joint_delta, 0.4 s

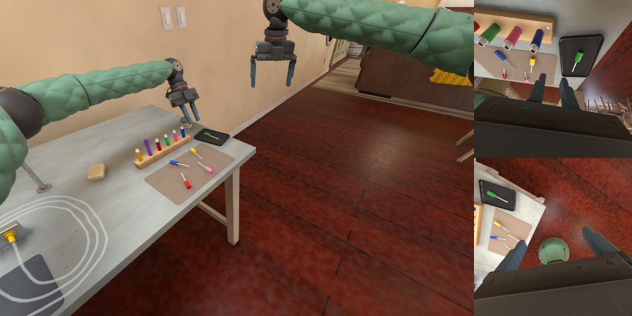R joints 109 39 -92 93 105 -99 55, 816 -174 284, 0 0 -100, 0 -100 0, 110. L joints 95 28 -97 65 126 -94 79, 915 118 108, -39 -33 -86, 65 -76 -1, 28. Torso joints 503. Camera 151 -7 494, 78 -6 -62, -8 -100 0

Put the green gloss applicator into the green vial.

R500500500501500500501500 L440446530398542526524500
